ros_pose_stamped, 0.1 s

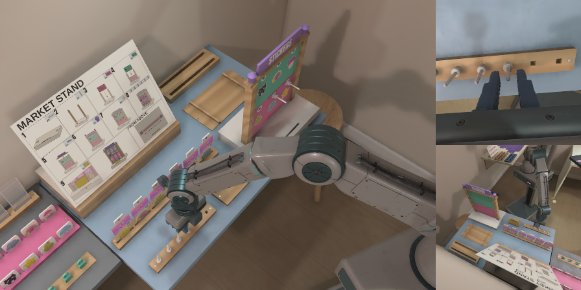R 454 507 56, 0 -1 -100, 44 -90 1, 22. Base. Camera -56 643 1218, 52 -23 -83, -40 -92 1
pose: {position: {x: 0.4544, y: 0.5071, z: 0.0558}, orientation: {x: 0.974, y: 0.226, z: 0.000, w: 0.003}}
gripper: {position: 0.0217}
base: {forward: 0.0000, left: 0.0000, turn_left: 0.000}

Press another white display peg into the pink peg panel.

pose: {position: {x: 0.4557, y: 0.5078, z: 0.0355}, orientation: {x: 0.974, y: 0.226, z: 0.004, w: 0.001}}
